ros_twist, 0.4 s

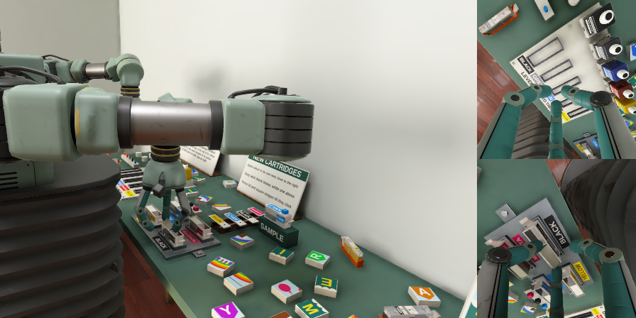R 315 -86 51, 0 7 -100, -50 86 6, 46, tips 0 -31 147, 26 15 146, -27 16 147. L 395 383 129, 0 0 -100, 100 -2 0, 17, tips 0 16 147, 14 -8 147, -14 -9 146. Base. Camera 42 -746 390, 56 79 -26, 82 -56 5

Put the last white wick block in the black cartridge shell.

right_twist: {linear: {x: -0.002, y: -0.001, z: -0.005}, angular: {x: 0.10, y: 0.00, z: 0.00}}
right_gripper: {position: 0.044}
right_thumb: {thumb_x: 0.000, thumb_y: 0.000, thumb_z: 0.000}
right_index: {index_x: 0.000, index_y: 0.000, index_z: 0.000}
right_middle: {middle_x: 0.000, middle_y: 0.000, middle_z: 0.000}
left_twist: {linear: {x: 0.000, y: 0.000, z: 0.000}, angular: {x: 0.00, y: 0.00, z: 0.00}}
left_gripper: {position: 0.017}
left_thumb: {thumb_x: 0.000, thumb_y: 0.000, thumb_z: 0.000}
left_index: {index_x: 0.000, index_y: 0.000, index_z: 0.000}
left_middle: {middle_x: 0.000, middle_y: 0.000, middle_z: 0.000}
cmd_vel: {linear: {x: 0.000, y: 0.000}, angular: {z: 0.000}}
